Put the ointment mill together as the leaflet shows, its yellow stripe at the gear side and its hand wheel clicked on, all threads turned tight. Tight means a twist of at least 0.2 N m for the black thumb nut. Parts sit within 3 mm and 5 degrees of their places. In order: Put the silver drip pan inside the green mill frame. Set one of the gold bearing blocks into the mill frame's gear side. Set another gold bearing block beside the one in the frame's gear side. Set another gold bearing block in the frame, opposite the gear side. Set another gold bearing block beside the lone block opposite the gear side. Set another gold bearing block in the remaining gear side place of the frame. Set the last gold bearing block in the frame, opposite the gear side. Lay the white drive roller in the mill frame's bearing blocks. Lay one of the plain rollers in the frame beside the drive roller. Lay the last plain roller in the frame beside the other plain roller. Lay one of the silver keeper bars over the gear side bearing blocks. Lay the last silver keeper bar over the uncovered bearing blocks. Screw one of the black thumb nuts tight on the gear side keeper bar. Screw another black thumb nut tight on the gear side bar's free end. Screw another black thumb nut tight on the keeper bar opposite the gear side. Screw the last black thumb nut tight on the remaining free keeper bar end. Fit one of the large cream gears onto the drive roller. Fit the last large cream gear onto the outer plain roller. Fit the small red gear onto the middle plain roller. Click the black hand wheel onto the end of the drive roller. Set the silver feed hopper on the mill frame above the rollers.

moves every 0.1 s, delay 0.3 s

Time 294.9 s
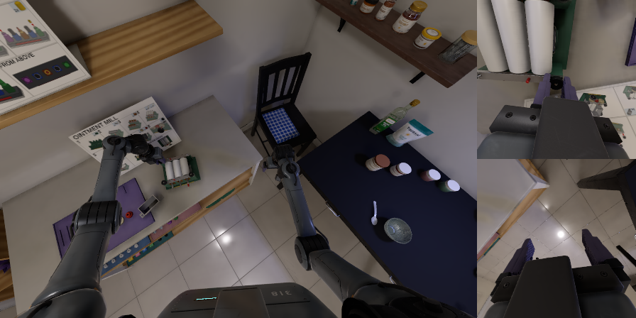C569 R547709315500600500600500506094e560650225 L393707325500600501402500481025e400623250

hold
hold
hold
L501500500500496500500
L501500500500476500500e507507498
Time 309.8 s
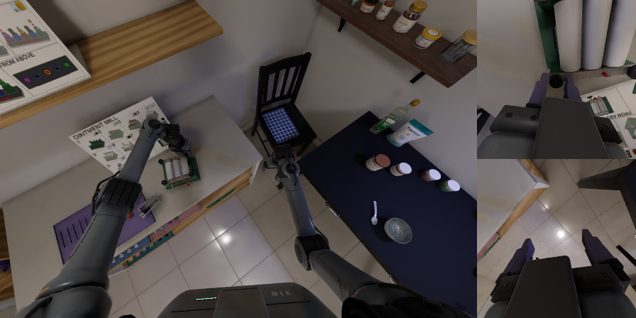C569 R547709315500600500600500506094e560650225 L427705336500600500400500491034e415618264

L500500500500442500500
L500500499500442500500e510517487
L500500499500442501500
L500500499500442501500
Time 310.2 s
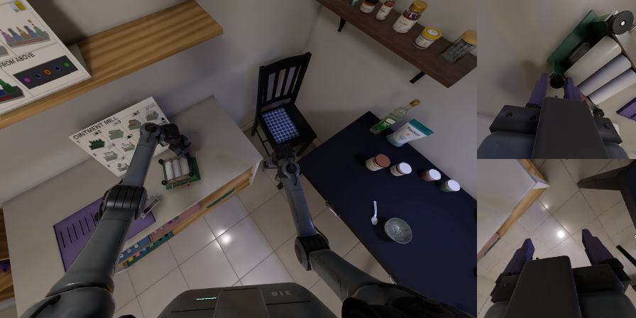C569 R547709315500600500600500506094e560650225 L427705336500600500445500417034e417622261

L500500500500442500500
L500500500500442500500
L501500500500442500500
L501500500500442501500
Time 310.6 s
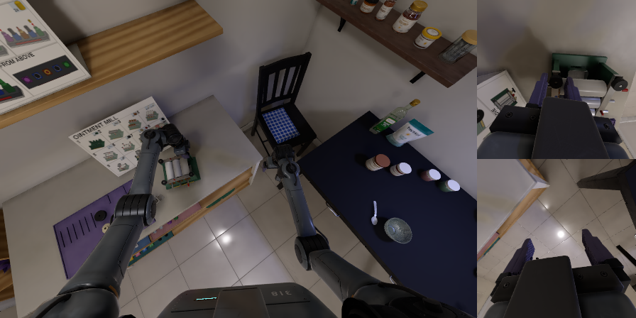C569 R547709315500600500600500506094e560650225 L427705336500600500530500405034e422629255

L500500500500442501500
L500500501501442500500
L500500501501442500500
L501500500500443501500
